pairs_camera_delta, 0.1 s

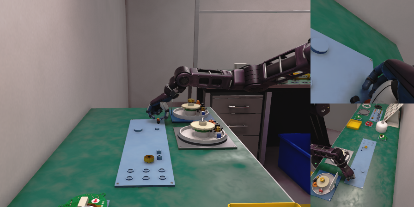R 11 65 1021, 0 97 24, -91 -9 40, 12, tips 14 22 91, 14 57 91, 5 36 63, -8 34 56, -18 33 51. Base. Camera 332, -1 -97 -24

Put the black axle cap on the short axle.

position x=+1 y=+11 z=+3 rotation rx=+0.0 ry=+0.0 rz=+0.1 grip=-1 thumb thumb_x=+0 thumb_y=+0 thumb_z=+0 index index_x=+0 index_y=+0 index_z=+0 middle middle_x=+0 middle_y=+0 middle_z=+0 little little_x=+0 little_y=+0 little_z=+0
